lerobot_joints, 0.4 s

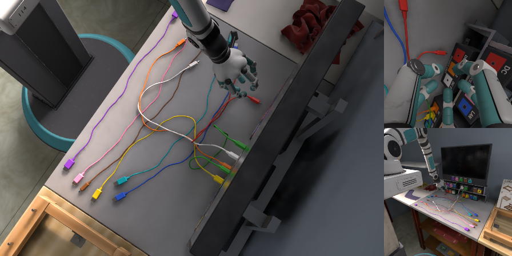R joints -20 64 98 32 -21 20, 681 181 111, 61 2 -79, 66 -56 50, 37, tips 0 -27 147, 25 -8 146, 16 21 146, -16 21 146, -25 -8 147. Torso joints 875. Base. Camera 748 -244 1274, -11 19 -98, 85 53 1
{"j1.pos": -20.5, "j2.pos": 63.7, "j3.pos": 98.1, "j4.pos": 32.4, "j5.pos": -21.3, "j6.pos": 20.0, "grip.pos": 23, "thumb_x.pos": 0.0, "thumb_y.pos": -26.7, "thumb_z.pos": 146.5, "index_x.pos": 25.3, "index_y.pos": -8.3, "index_z.pos": 146.4, "middle_x.pos": 15.6, "middle_y.pos": 21.1, "middle_z.pos": 146.3, "ring_x.pos": -15.7, "ring_y.pos": 21.2, "ring_z.pos": 146.5, "little_x.pos": -25.5, "little_y.pos": -8.2, "little_z.pos": 146.6, "t1.pos": 875.3, "forward.pos": 0.0, "left.pos": 0.0, "turn_left.pos": 0.0}

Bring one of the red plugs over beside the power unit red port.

{"j1.pos": -20.7, "j2.pos": 69.4, "j3.pos": 93.1, "j4.pos": 33.7, "j5.pos": -22.3, "j6.pos": 20.4, "grip.pos": 24, "thumb_x.pos": 0.0, "thumb_y.pos": -27.0, "thumb_z.pos": 146.5, "index_x.pos": 25.4, "index_y.pos": -8.6, "index_z.pos": 146.4, "middle_x.pos": 15.3, "middle_y.pos": 20.6, "middle_z.pos": 146.2, "ring_x.pos": -15.2, "ring_y.pos": 21.0, "ring_z.pos": 146.4, "little_x.pos": -25.6, "little_y.pos": -8.3, "little_z.pos": 146.6, "t1.pos": 875.3, "forward.pos": 0.1, "left.pos": 0.0, "turn_left.pos": 0.0}
